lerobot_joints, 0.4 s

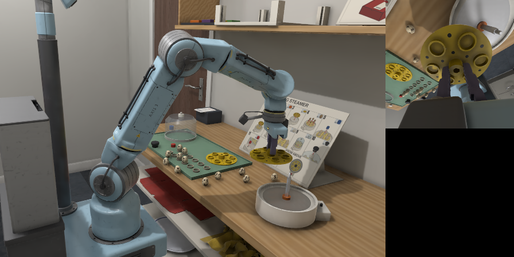R joints 48 23 37 95 -38 79 0, 509 -177 176, 0 -1 -100, -49 -87 1, 24. Torso joints 438. Base. Camera -207 -810 514, 53 80 -30, 84 -54 4
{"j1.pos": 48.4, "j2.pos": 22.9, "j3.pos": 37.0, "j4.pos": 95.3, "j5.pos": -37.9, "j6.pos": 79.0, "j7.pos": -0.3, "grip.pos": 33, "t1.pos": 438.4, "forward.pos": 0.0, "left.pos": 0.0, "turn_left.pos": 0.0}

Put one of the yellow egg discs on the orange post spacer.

{"j1.pos": 53.3, "j2.pos": 26.0, "j3.pos": 32.8, "j4.pos": 88.1, "j5.pos": -38.5, "j6.pos": 83.4, "j7.pos": -7.8, "grip.pos": 22, "t1.pos": 438.3, "forward.pos": 0.0, "left.pos": 0.0, "turn_left.pos": 0.0}
